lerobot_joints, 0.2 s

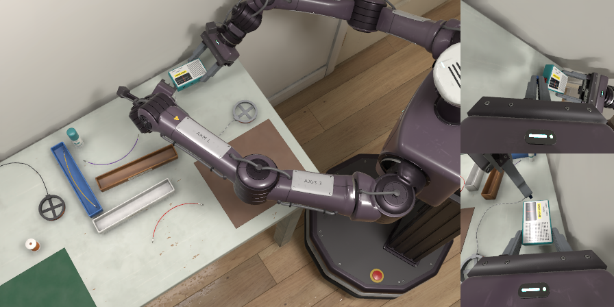R joints 68 7 -47 53 -62 -14 -132, 689 88 56, 33 68 -65, 89 -45 -2, 60. L joints 96 28 -105 38 -55 48 -67, 723 198 66, 24 -65 -72, -15 -76 63, 4. Torso joints 576. Base. Camera 172 728 1611, 18 -29 -94, -85 -53 0
{"right_j1.pos": 67.5, "right_j2.pos": 7.4, "right_j3.pos": -46.5, "right_j4.pos": 53.3, "right_j5.pos": -62.2, "right_j6.pos": -14.1, "right_j7.pos": -132.2, "right_grip.pos": 55, "left_j1.pos": 95.5, "left_j2.pos": 28.2, "left_j3.pos": -104.7, "left_j4.pos": 38.0, "left_j5.pos": -55.4, "left_j6.pos": 47.9, "left_j7.pos": -67.5, "left_grip.pos": 3, "t1.pos": 575.7, "forward.pos": 0.0, "left.pos": 0.0, "turn_left.pos": 0.0}

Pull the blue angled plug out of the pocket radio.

{"right_j1.pos": 69.4, "right_j2.pos": 5.2, "right_j3.pos": -48.6, "right_j4.pos": 49.9, "right_j5.pos": -61.1, "right_j6.pos": -17.6, "right_j7.pos": -130.4, "right_grip.pos": 38, "left_j1.pos": 94.0, "left_j2.pos": 30.2, "left_j3.pos": -101.6, "left_j4.pos": 42.8, "left_j5.pos": -52.6, "left_j6.pos": 37.8, "left_j7.pos": -66.5, "left_grip.pos": 0, "t1.pos": 575.9, "forward.pos": 0.0, "left.pos": 0.2, "turn_left.pos": 0.0}
